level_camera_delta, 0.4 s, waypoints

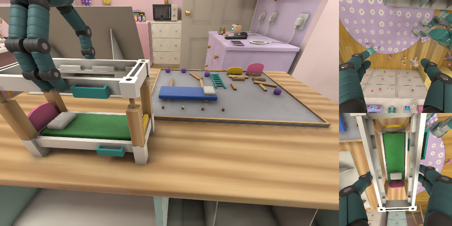R -163 83 250, 1 100 0, -7 0 -100, 92, tips 0 -56 146, 12 53 147, -12 53 147. L -409 -38 -232, 0 100 0, 100 0 -7, 112, tips 0 66 145, 12 -64 147, -12 -64 147. Base. Head -46 35. Camera 1059, 0 57 82, 100 0 0

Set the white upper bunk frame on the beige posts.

R499520500500500500485t500530498i500475499m500476499 L500500500500500500501t500500500i500499500m500499500 B500500500
